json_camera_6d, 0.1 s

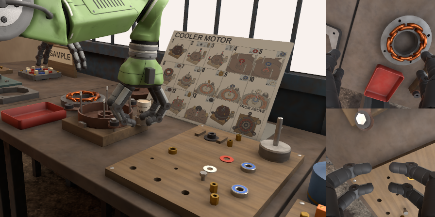R -58 34 686, -10 95 28, 89 -4 46, 24, tips 18 -20 131, 18 20 131, -18 20 131, -18 -20 131. L -339 -150 1018, -6 95 30, 96 14 -25, 126, tips 18 74 147, 18 -74 147, -18 -74 147, -18 74 147. Base. Camera 307, 6 -95 -30
{"right": {"position": [-0.058, 0.034, 0.686], "rotation": [-0.450, -0.298, 0.842, 0.888, -0.044, 0.459], "gripper": 0.024, "thumb": [0.018, -0.020, 0.131], "index": [0.018, 0.020, 0.131], "middle": [-0.018, 0.020, 0.131], "ring": [-0.018, -0.020, 0.131]}, "left": {"position": [-0.339, -0.150, 1.018], "rotation": [0.274, -0.273, 0.922, 0.960, 0.135, -0.245], "gripper": 0.126, "thumb": [0.018, 0.074, 0.147], "index": [0.018, -0.074, 0.147], "middle": [-0.018, -0.074, 0.147], "ring": [-0.018, 0.074, 0.147]}, "base": [0.000, 0.000, 0.000]}

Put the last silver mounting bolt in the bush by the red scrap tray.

{"right": {"position": [-0.018, 0.048, 0.665], "rotation": [-0.800, -0.227, 0.556, 0.595, -0.172, 0.785], "gripper": 0.024, "thumb": [0.018, -0.020, 0.131], "index": [0.018, 0.021, 0.131], "middle": [-0.018, 0.020, 0.131], "ring": [-0.018, -0.020, 0.131]}, "left": {"position": [-0.339, -0.150, 1.019], "rotation": [0.274, -0.273, 0.922, 0.960, 0.136, -0.245], "gripper": 0.126, "thumb": [0.018, 0.074, 0.147], "index": [0.018, -0.074, 0.147], "middle": [-0.018, -0.074, 0.147], "ring": [-0.018, 0.074, 0.147]}, "base": [0.000, 0.000, 0.000]}
